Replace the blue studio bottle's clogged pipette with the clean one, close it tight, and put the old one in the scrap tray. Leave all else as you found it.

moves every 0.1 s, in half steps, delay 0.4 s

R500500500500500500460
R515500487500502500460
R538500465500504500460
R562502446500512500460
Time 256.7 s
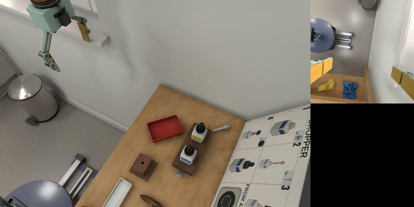C556 R410665417500600500550500586176e377477371

R576502437500522500460
R579502432500530500460
R581502428500534500460
R581502428498536498460
R581502432498536498460
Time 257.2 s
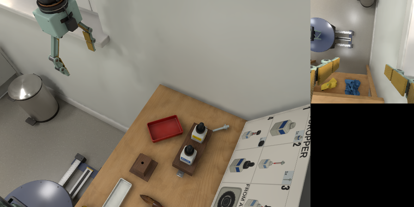C556 R420666409500600500556500583136e382477367

R579502432498536498464
R579502430498536498500
R579502430498536496500
R581502430498538496500
R581502430496538496500
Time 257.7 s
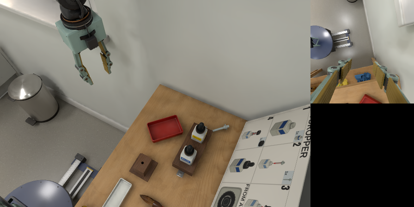C556 R441666391499600501579500561064e397478354

R579502430496536498500
R579502432498536498500
R581502430498536496500
R579502430498536496500
R581502432498538496500
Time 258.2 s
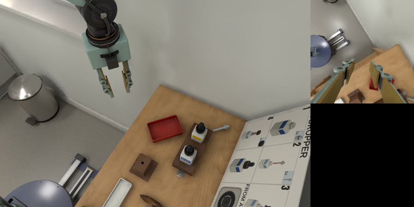C556 R463667372499600501595501530049e410481341

R581502432498538498500
R579502432498536498500
R579502430498536496500
R581504430498536496500
R581502432498536496500
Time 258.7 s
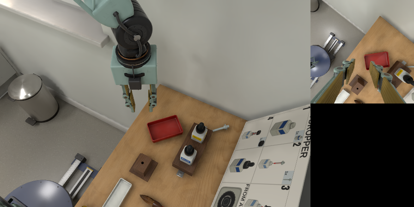C556 R484667353499600501600501496049e422485328

R581502430498536496500
R579502430498534496500
R579502432498530496500
R572504439498520496500
R561504450498510496500
